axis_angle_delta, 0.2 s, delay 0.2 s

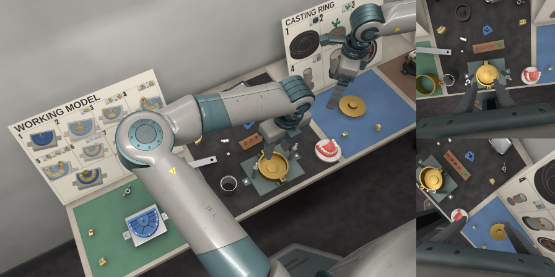R 538 -269 1014, 0 0 -100, 67 -75 0, 111. L 456 -1 994, 0 0 -100, 1 -100 0, 47. Base. Camera 162 344 1810, 45 -20 -87, -47 -88 -4

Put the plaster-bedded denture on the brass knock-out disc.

right position: -6.1 3.4 -1.0; rotation: 0.00 -0.01 -1.00 25.7; gripper: 8.6
left position: -0.3 9.8 2.6; rotation: -0.01 0.00 1.00 12.9; gripper: 8.7
base: 0.0 0.0 0.0
